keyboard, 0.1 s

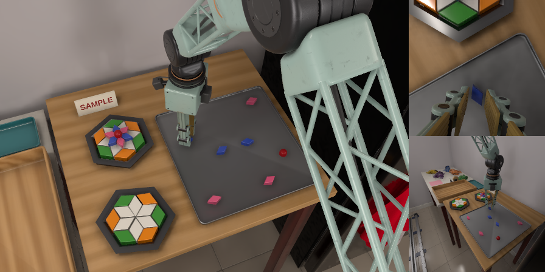R -13 981 724, 0 100 0, 25 0 97, 29. Camera 1026, 3 81 59, 100 -4 0

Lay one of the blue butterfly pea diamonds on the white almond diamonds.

> f3
